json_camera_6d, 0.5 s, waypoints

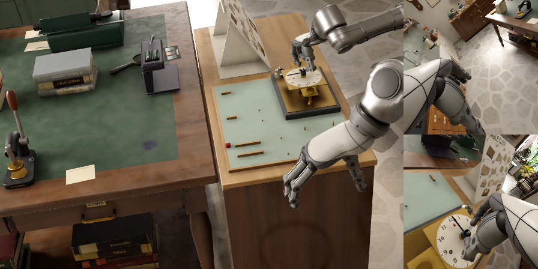R 334 -219 1966, 12 80 59, -51 -46 73, 14, tips 16 29 122, 18 72 124, 7 47 80, -11 43 71. L 220 94 1056, 13 79 60, 99 -16 -1, 104, tips 9 10 133, 25 -112 135, 6 -113 135, -11 -113 131. Base. Camera 1172, -13 -79 -60
{"right": {"position": [0.334, -0.219, 1.966], "rotation": [-0.852, 0.387, -0.352, -0.509, -0.460, 0.727], "gripper": 0.014, "thumb": [0.016, 0.029, 0.122], "index": [0.018, 0.072, 0.124], "middle": [0.007, 0.047, 0.080], "ring": [-0.011, 0.043, 0.071]}, "left": {"position": [0.220, 0.094, 1.056], "rotation": [-0.086, -0.595, 0.799, 0.988, -0.155, -0.009], "gripper": 0.104, "thumb": [0.009, 0.010, 0.133], "index": [0.025, -0.112, 0.135], "middle": [0.006, -0.113, 0.135], "ring": [-0.011, -0.113, 0.131]}, "base": [0.000, 0.000, 0.000]}

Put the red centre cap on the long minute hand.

{"right": {"position": [0.333, -0.223, 1.963], "rotation": [-0.849, 0.391, -0.357, -0.515, -0.457, 0.725], "gripper": 0.015, "thumb": [0.017, 0.029, 0.122], "index": [0.017, 0.072, 0.124], "middle": [0.007, 0.047, 0.080], "ring": [-0.011, 0.044, 0.070]}, "left": {"position": [0.221, 0.094, 1.056], "rotation": [-0.086, -0.595, 0.799, 0.988, -0.155, -0.009], "gripper": 0.104, "thumb": [0.009, 0.010, 0.133], "index": [0.025, -0.112, 0.135], "middle": [0.006, -0.113, 0.135], "ring": [-0.011, -0.113, 0.131]}, "base": [0.000, 0.001, 0.000]}
